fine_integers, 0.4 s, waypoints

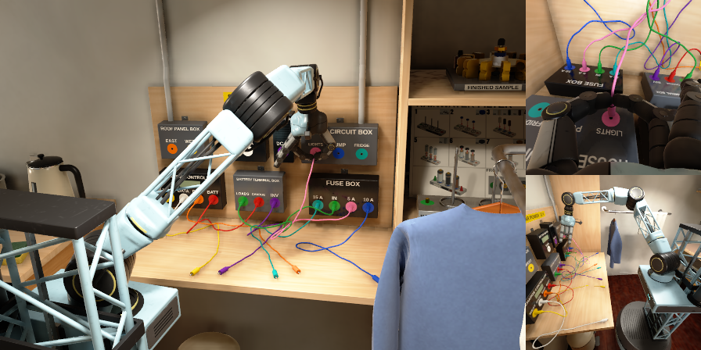R 773 -298 290, 23 -3 -97, -16 98 -6, 0, tips 0 -14 159, 30 114 165, 0 8 161, -30 114 166. Base. Camera -755 -720 836, 87 34 -35, 35 -94 -5
77251,-29754,28968,-2471,29015,-667,0,0,-1392,15874,3034,11421,16546,0,757,16068,-3034,11443,16564,0,0,0

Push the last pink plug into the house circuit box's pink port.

78332,-29550,28982,-2477,29002,-692,0,0,-991,15618,3034,11411,16555,0,121,15726,-3034,11946,16158,6,0,-2
